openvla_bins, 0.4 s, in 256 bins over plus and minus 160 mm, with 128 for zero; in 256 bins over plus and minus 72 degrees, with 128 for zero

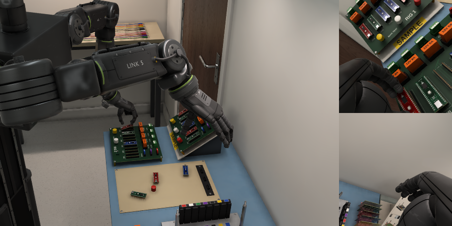R 80 49 893, -3 84 54, 97 16 -19, 81, tips 13 -10 103, 18 89 104, 3 90 105, -11 90 102, -24 88 86. L -182 38 1714, -3 84 53, -98 7 -17, 27, tips 13 -20 105, 20 -59 106, 6 -59 106, -8 -33 56, -18 -33 50. Base. Camera 1020, 3 -84 -54

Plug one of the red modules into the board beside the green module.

128 128 128 128 128 128 255 128 128 128 128 128 128 128 128 128 128 128 128 128 128 128 128 130 129 128 128 128 63 128 123 128 128 133 128 128 133 128 128 128 128 128 128 128 128 128 128
